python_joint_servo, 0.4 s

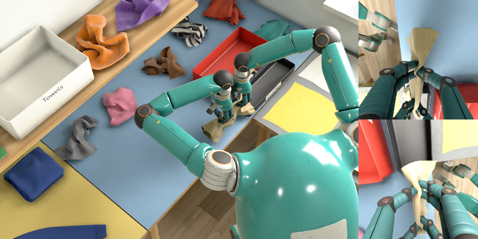R joints 151 32 -121 95 -51 55 40, 474 26 107, 0 0 -100, -86 -50 0, 0, tips 0 -8 144, 12 6 145, -12 6 145. L joints 100 60 -58 123 -89 98 116, 420 119 104, 1 0 -100, 86 52 0, 0, tips 0 5 144, 12 -8 146, -12 -7 145. Torso joints 366. Base. Camera -578 480 1614, 56 -11 -82, -24 -97 -4
right.servo_j([2.639, 0.564, -2.106, 1.654, -0.890, 0.968, 0.691])
right.gripper.move(0.000)
right.move_thumb(0.000, -0.008, 0.144)
right.move_index(0.012, 0.006, 0.145)
right.move_middle(-0.012, 0.006, 0.145)
left.servo_j([1.737, 1.045, -1.011, 2.145, -1.559, 1.712, 2.025])
left.gripper.move(0.000)
left.move_thumb(0.000, 0.005, 0.144)
left.move_index(0.012, -0.008, 0.146)
left.move_middle(-0.012, -0.007, 0.145)
torso.move(0.366)
base.move(0.000, 0.000, 0.000)

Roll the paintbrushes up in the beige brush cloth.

right.servo_j([2.665, 0.585, -2.094, 1.667, -0.880, 0.993, 0.815])
right.move_thumb(0.000, 0.000, 0.139)
right.move_index(0.012, 0.000, 0.142)
right.move_middle(-0.012, 0.000, 0.142)
left.servo_j([1.761, 1.058, -0.989, 2.111, -1.526, 1.732, 1.862])
left.move_thumb(0.000, -0.003, 0.139)
left.move_index(0.012, 0.000, 0.143)
left.move_middle(-0.012, -0.001, 0.142)
base.move(0.000, 0.000, 0.001)
